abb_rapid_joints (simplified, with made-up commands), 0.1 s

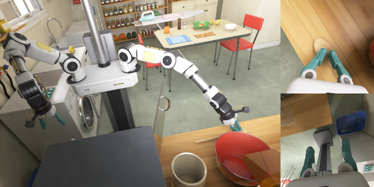R joints 62 42 74 107 135 -67 -152, 454 -210 237, 0 0 -100, 0 -100 0, 72. L joints 55 85 20 44 -45 16 -155, 523 658 23, 44 45 -77, 72 -70 0, 6. Torso joints 788. Camera 1008 181 743, -79 2 -61, 13 98 -13
T_ROB_R: MoveAbsJ [62.1,42.4,74.3,107.0,135.1,-67.0,-151.6], v10, fine, tool0;
T_ROB_R: g_MoveTo 72.0;
T_ROB_L: MoveAbsJ [54.6,84.8,20.4,43.9,-44.7,16.3,-154.8], v10, fine, tool0;
T_ROB_L: g_MoveTo 6.0;
Set_torso [787.6];

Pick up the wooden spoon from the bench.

T_ROB_R: MoveAbsJ [62.0,42.5,74.3,106.9,135.1,-67.0,-151.6], v10, fine, tool0;
T_ROB_L: MoveAbsJ [54.6,84.3,20.4,44.5,-44.6,16.5,-154.7], v30, fine, tool0;
T_ROB_L: g_MoveTo 8.0;
